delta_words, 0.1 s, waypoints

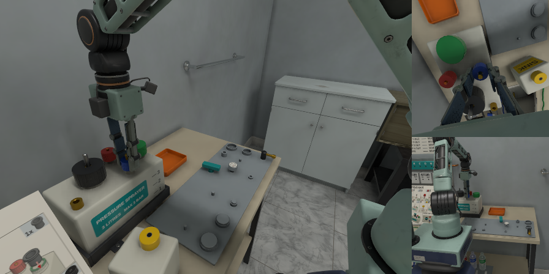R -185 288 409, 0 100 -1, 84 0 -54, 32. Base. Camera 1232, 2 47 88, 100 -3 0

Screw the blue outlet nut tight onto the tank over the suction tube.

R left 1 cw 40 close 11 B500500500
